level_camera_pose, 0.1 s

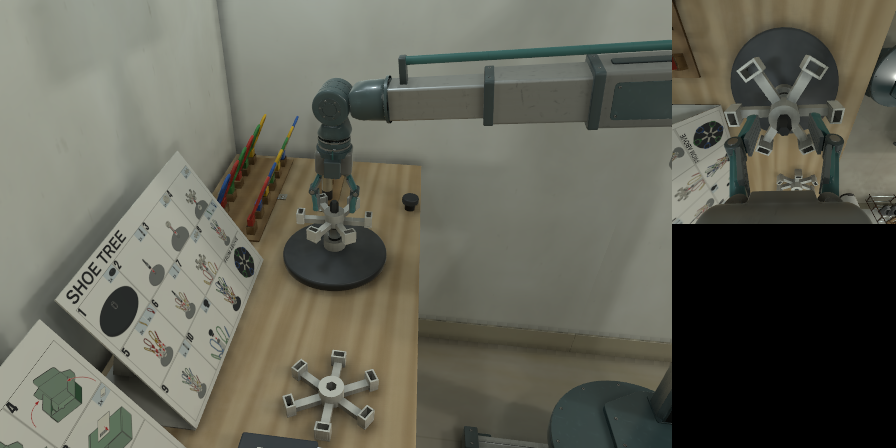R -6 609 911, -1 100 1, 100 1 -10, 62. Base. Camera 749, 0 59 81, 100 1 0
R498652478499600501600501490062 B500500500

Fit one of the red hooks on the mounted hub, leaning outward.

R497645478
